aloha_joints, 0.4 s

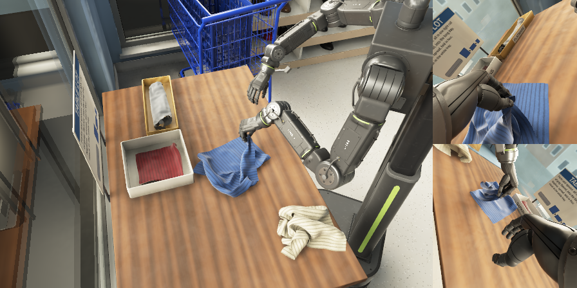R joints 64 37 -95 89 94 -33 -37, 495 -58 906, 1 7 -100, 24 97 7, 42, tips 12 12 104, 17 67 106, 3 67 105, -10 67 102, -23 69 92. L joints 3 18 -29 112 -11 -76 46, 467 151 887, 7 1 -100, -97 -21 -8, 0, tips 13 -32 106, 19 -43 106, 4 -42 107, -11 -38 102, -24 -40 92. Torso joints 841. Base. Camera 124 1065 1906, 31 -60 -74, -90 -43 -3
[0.051, 0.322, -0.498, 1.960, -0.196, -1.320, 0.804, 0.00, 0.013, -0.032, 0.106, 0.019, -0.043, 0.106, 0.004, -0.042, 0.107, -0.011, -0.038, 0.102, -0.024, -0.040, 0.092, 1.125, 0.653, -1.653, 1.547, 1.634, -0.581, -0.638, 0.52, 0.012, 0.012, 0.104, 0.017, 0.067, 0.106, 0.003, 0.067, 0.105, -0.010, 0.067, 0.102, -0.023, 0.069, 0.092, 0.841, 0.000, 0.000, 0.000]

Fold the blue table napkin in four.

[-0.069, 0.461, -0.464, 2.182, -0.137, -1.330, 0.784, 0.00, 0.015, -0.058, 0.094, 0.016, -0.028, 0.099, 0.004, -0.034, 0.102, -0.011, -0.038, 0.102, -0.023, -0.040, 0.092, 1.138, 0.598, -1.667, 1.500, 1.672, -0.596, -0.684, 0.52, 0.012, 0.012, 0.104, 0.017, 0.066, 0.105, 0.003, 0.067, 0.105, -0.010, 0.067, 0.102, -0.023, 0.069, 0.092, 0.841, 0.000, 0.000, -0.001]
